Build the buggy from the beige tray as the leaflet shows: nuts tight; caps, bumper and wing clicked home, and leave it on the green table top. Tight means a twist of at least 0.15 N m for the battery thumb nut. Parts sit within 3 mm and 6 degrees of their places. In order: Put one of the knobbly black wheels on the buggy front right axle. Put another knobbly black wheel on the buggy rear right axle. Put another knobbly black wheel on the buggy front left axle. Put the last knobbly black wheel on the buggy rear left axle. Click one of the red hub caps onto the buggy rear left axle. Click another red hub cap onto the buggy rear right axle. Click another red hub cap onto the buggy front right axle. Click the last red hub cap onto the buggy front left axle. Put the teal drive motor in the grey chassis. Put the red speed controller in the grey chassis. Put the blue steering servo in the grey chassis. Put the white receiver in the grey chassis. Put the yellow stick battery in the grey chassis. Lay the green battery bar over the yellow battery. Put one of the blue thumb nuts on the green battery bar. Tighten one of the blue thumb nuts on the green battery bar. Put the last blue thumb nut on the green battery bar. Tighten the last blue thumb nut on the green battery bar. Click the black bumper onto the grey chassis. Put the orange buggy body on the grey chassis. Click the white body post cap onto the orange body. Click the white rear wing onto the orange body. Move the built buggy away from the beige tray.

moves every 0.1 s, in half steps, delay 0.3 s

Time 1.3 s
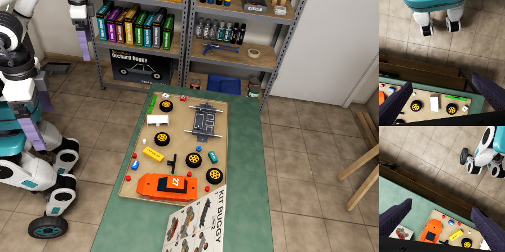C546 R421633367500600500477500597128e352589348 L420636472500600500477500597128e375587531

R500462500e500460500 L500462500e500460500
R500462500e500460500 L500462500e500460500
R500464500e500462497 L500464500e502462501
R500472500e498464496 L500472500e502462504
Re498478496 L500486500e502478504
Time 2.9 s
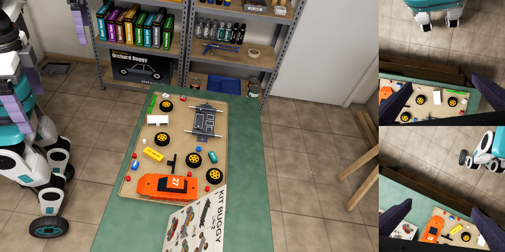C546 R419617365500600500480500598128e350571347 L421621470500600500480500598128e378568530

B517499432
B518499428
R498500499 L500500500 B519499426
R498500499 B519499428
B518498432
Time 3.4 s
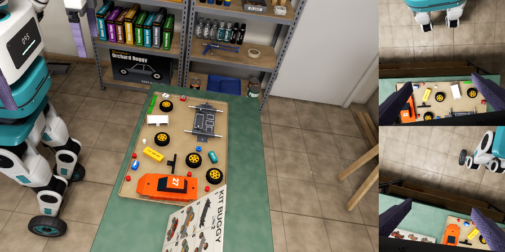C546 R404618347500600500503500600128e334571345 L430621449500600500503500600128e400568519

B516499439
B513499447
B511499458
R502498501 B508500470
B504500484
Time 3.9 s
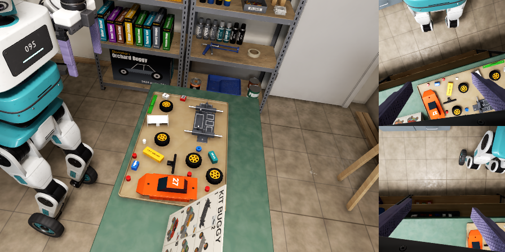C546 R381618331500600500530500595128e311571349 L434621422500600500530500595128e426568495

R503498503 L502500504 B504500495
B514500501
B529500501
B543500501
B551500501
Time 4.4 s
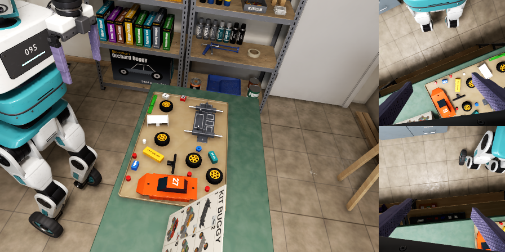C546 R377617328500600500536500593128e308571351 L435621416500600500536500593128e431568490

B552500500
R499500502 B545500500
B533500500
B517500500
B505500506
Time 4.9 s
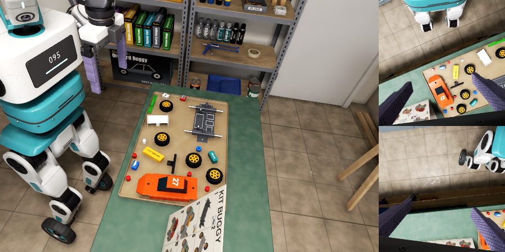C546 R403618318500600500536500593128e334571341 L461621407500600500536500593128e457568480

L493496502 B503500520
R499498502 B508501538
L507502501 B513501552
R510502500 B516501558
B516500556
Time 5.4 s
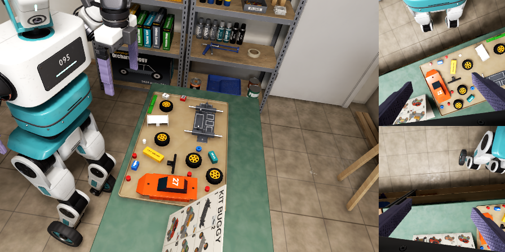C546 R412617318501600500532500595128e342571338 L466620408500600500532500595128e461568480

B513500546
B508500530
R496500499
R494500498
hold
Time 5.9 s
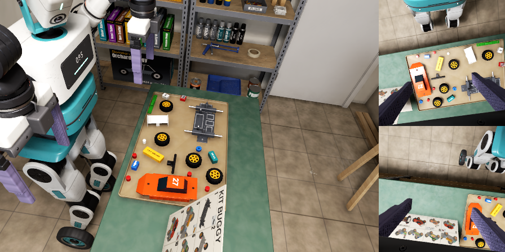C546 R445617325500600500513500599128e371571331 L480621424500600500513500599128e459568494

hold
hold
L500500500
hold
hold
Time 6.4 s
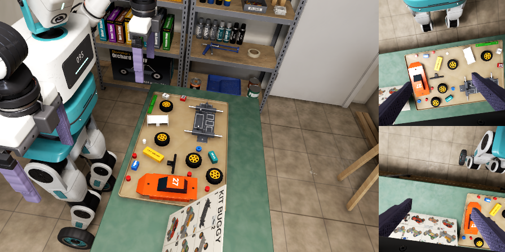C546 R446618325500600500512500599128e374571330 L480621425500600500512500599128e459568495

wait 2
L503502500
L508504496497504497500
L515506491495508496500
L522510489492512494500
L531514484490516490500
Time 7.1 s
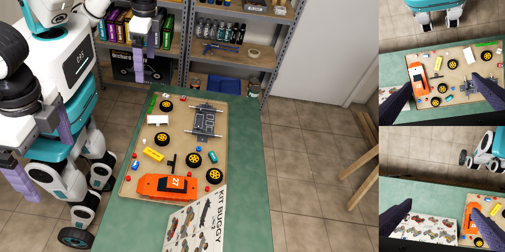C546 R446618325500600500512500599128e374571330 L480621425500600500512500599128e459568495

L538516482490518487500
L544516477488522486500
L551516472485528483500
L556518468485532477500e516516515
L560518466484536475500e515516517
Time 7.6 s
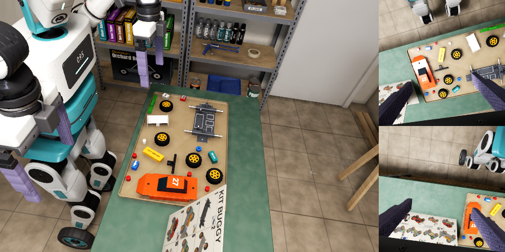C546 R446617325500600500512500599128e374571330 L487624421507599492525506597128e462571497

L563514463485540470500
L567512459484544466500
L566506456483548461500
L565500455485550455500
L560494451484554449500
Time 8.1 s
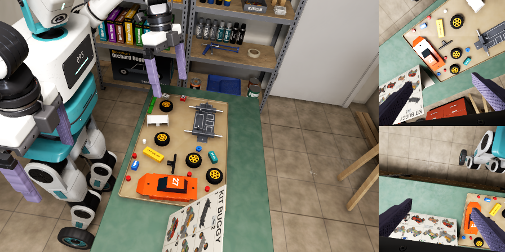C546 R446618325500600500512500599128e374571330 L503629412523594474556509582128e467576501

L553490450485558445500
L544482451488558439500
L532474451488558432500
L515468453488560426500
L499460456488560419500
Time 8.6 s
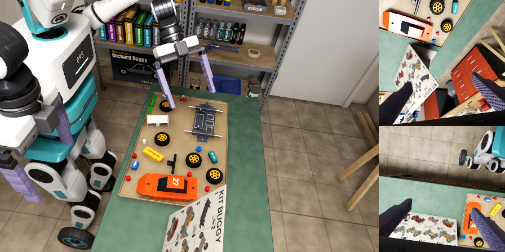C546 R446618325500600500512500599128e374571330 L520628399540574446588484544128e474586508

L486444463489558412500
L471426469488556403500e508538532
L452414477487552395500e506536531
L433412487484548389500e504532527
L413418500482546385500
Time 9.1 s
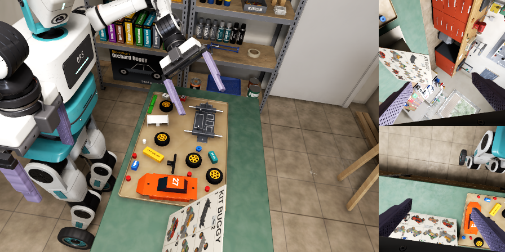C546 R446618325500600500512500599128e374571330 L523618387541535416566425501128e478598517

L395436513481544383500e500532528
L380454524480542381500e499530527
L377474538476538380500e498528524
L401500544476532380500
L452522538481520390500
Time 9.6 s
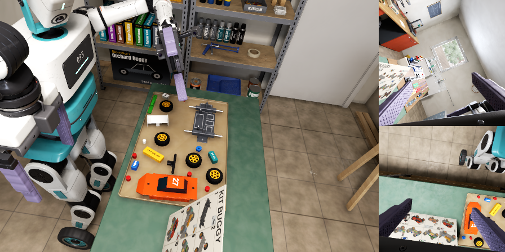C546 R446618325500600500512500599128e374571330 L503597385510492401464407504128e479606525

L497544529491512400500
L523560526495508407500e504516498
L533578526500506410500e504524501
L543594529508506414500e504518498
L551604536514508416500e502514501
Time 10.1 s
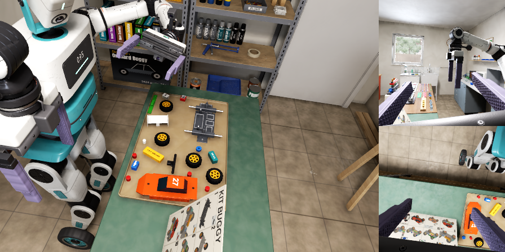C546 R446618325500600500512500599128e374571330 L483598395471488405405489530128e478612530

L560612543519510423500e502516501
L568618552524512429500e503510497
L575620560528512433500e503508497
L577618570532512438500e502512501
L579614581535514444500e502512501
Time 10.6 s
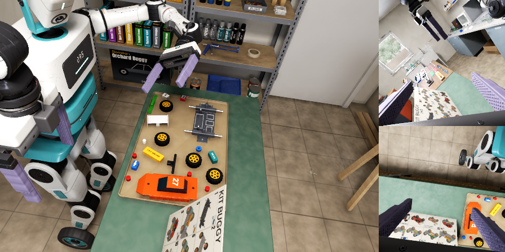C546 R446617325500600500512500599128e374571330 L496624405467523408429558540128e479618530

L581608591537514450500e503508497
L579600597539512457500e501508498
L574592603542512464500e501512498
L569580606541512469500e500508500
L562572609541512474500e501510498
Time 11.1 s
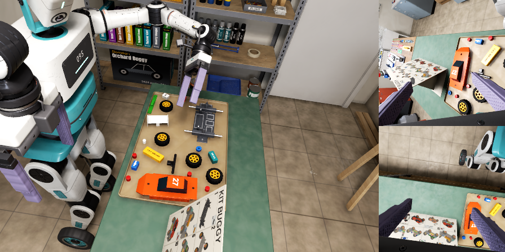C546 R446618325500600500512500599128e374571330 L517656426480564426474570567128e479621530

L554560608540510479500e499506502
L545552603537510483500e499504502
Re503504503 L538544603536508488500e500510500
Re502496501 L532532595533506491500e501508498
L526528585531506494500e501508498
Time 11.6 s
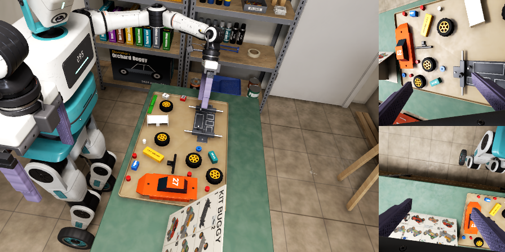C546 R446617325500600500512500599128e374571330 L535678455494590457500543590128e480624530

L520522578527506496500e501506498
L515518568522504498500e502504501
L512512558520502498500e502502501
L508508547516502500500e502502501
L505506535513502500500e500502500
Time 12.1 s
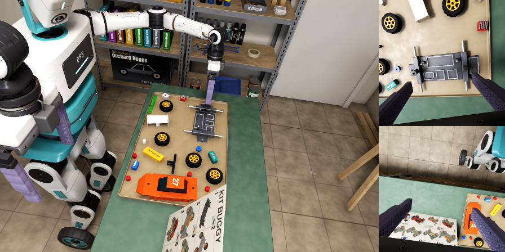C546 R446618325500600500512500599128e374571330 L542687481499599486509514599128e480627530

L504504524508500499500e502500501
L501502511e498502499
L501500506503500500500
hold
hold
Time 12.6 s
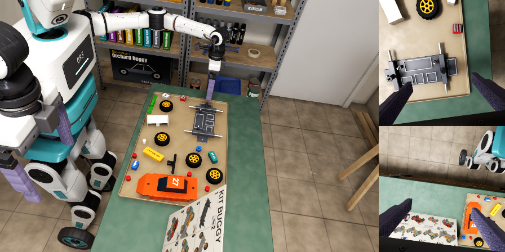C546 R446617325500600500512500599128e374571330 L544690493500600499511501599128e479627530

hold
hold
R501502498500498500500
R501506496500496500500
R503510493498492499500
R503514490500488497500e495504496
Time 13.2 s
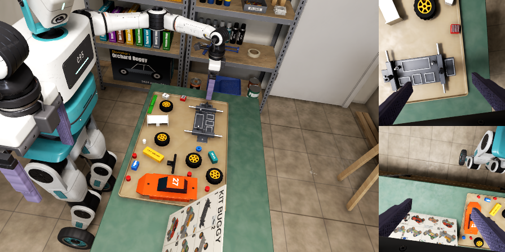C546 R446618325500600500512500599128e374571330 L545690493500600500511500599128e479627530

R504518488500484497500e493504497
R504522485497482497500e495508493
R507526482495480496500e495512491
R508530481497476495500e493512489
R509534479497470495500e493514489
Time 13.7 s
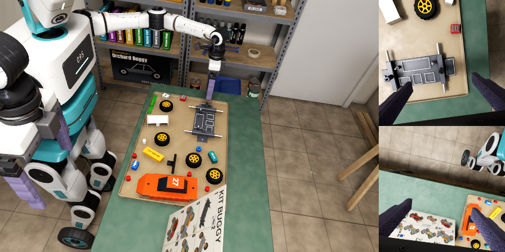C546 R447621323502600499501501600128e373573328 L545690493500600500511500599128e479627530

R509538479495466496500e494516488
R509542479495464496500e493518487
R511544480494462495500e491520485
R512548482492458494500e491522485
R515552481492452494500e494522485
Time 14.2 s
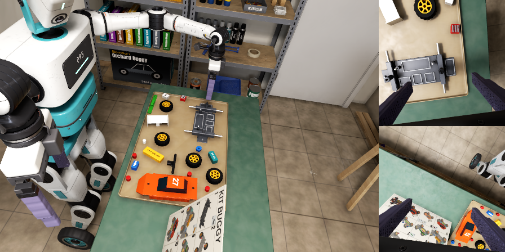C546 R449630318506600497477504597128e371576326 L544690493500600500511500599128e479627530

R517556485491448495500e495524483
R519560489489444494500e494528482
R522562495489440491500e494530482
R527568501489436491500e493534479
R532578511486430489500e496540476
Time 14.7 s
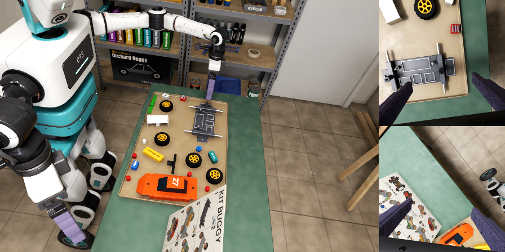C546 R453644313513599494438512578128e369582321 L545690493500600500511500599128e479627530

R544590528487426482500e497552472
R555594552492436475500e501560470
R565588575504462470500e508568468
R571570590522496466500e511566470
R571544590536520468500e514558476
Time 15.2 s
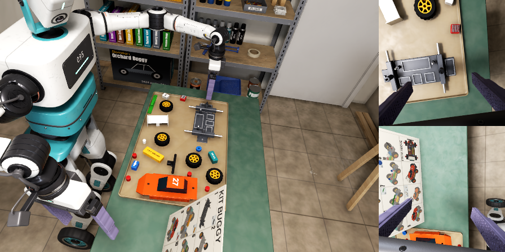C546 R461665315527596496407527524128e368593315 L545690493500600500511500599128e480627530

R573518582541530469500e518550481
R589488574541528461500e524550483
R611450566533512449500e529550483
R620410555510488436500e535544485
R610384545485472426500e533538488
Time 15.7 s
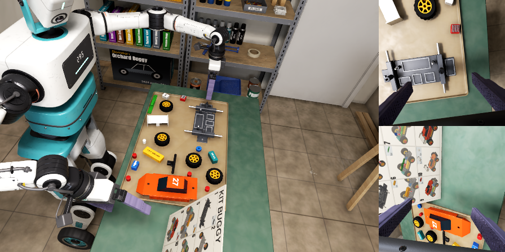C546 R480681338555582515418550529128e372610307 L545690493500600500511500599128e480627530

R590368541464462420500
R569362545450458419500
R547364550438458417500
R524374560431458416500
R503388569428460417500
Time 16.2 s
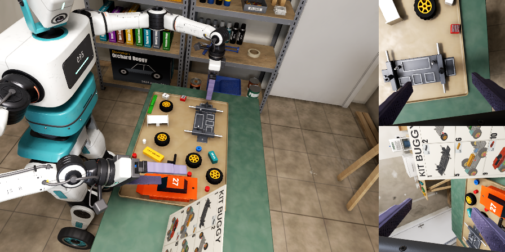C546 R509656354588536531457588520128e381622304 L545690493500600500511500599128e480627530

R487406574427462418500
R473428578427462421500
R465456579428464424500
R457482576428464427500
R452506572428464430500
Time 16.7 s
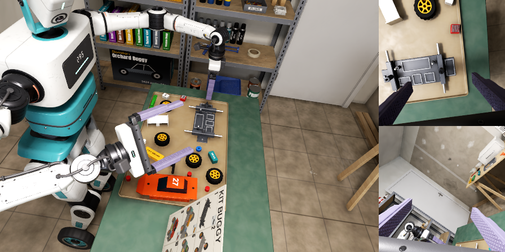C546 R514624373581495558536583457128e390627303 L545690493500600500511500599128e479627530

R451528564430462434500
R455546553432462438500e537504502
R459564541434462442500e536500503
R459576531433460446500
R462588518434460452500
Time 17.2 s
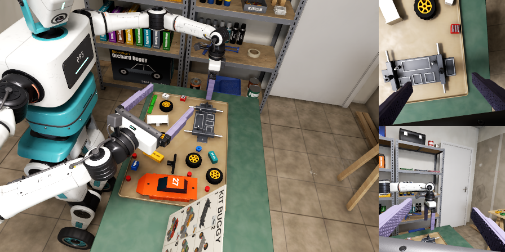C546 R501621393550498587587500450128e400631303 L545690493500600500511500599128e479627530

R468594505436458459500
R471596492436458464500
R474596482437458470500e539492509
R478590470440458475500e541488510
R481582459442460479500
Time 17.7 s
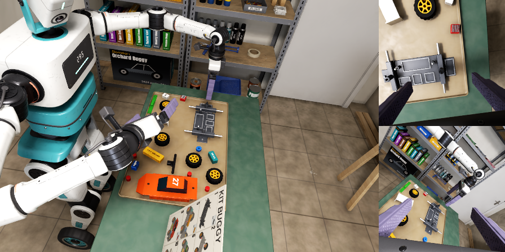C546 R491643400522537590579439505128e410632304 L545690493500600500511500599128e479627530

R486572450444462483500
R490560446446464487500
R494550441449468490500
R499540440452472492500
R501528442457476493500
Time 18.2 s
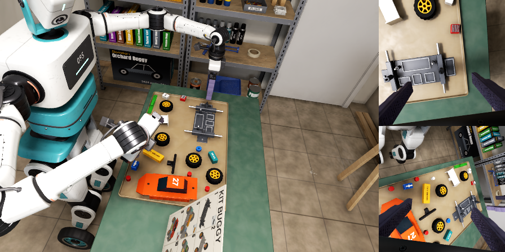C546 R485668389504581559546447571128e423629308 L545690493500600500511500599128e479628530

R503518446463478496500
R503512451466482498500
R504508457470486499500
R506502464476488498500
R504500470480490499500
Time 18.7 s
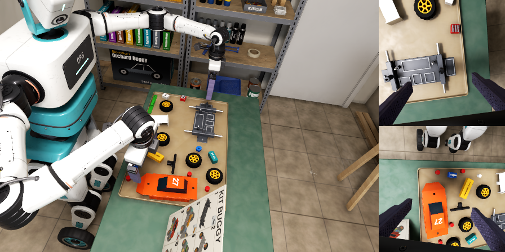C546 R485676374500597525524476594128e428627311 L545690493500600500511500599128e480628530

R502498478483492499500
R501498486488496498500
R502498491
hold
R500500500500500500500
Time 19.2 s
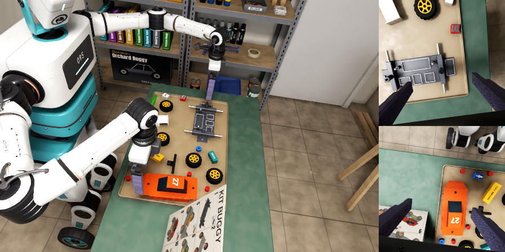C546 R486677365500600502513498599128e433625313 L545690493500600500511500599128e480628530

hold
hold
L501562498500500500460
L501612498500500500460
L499586502500500500460
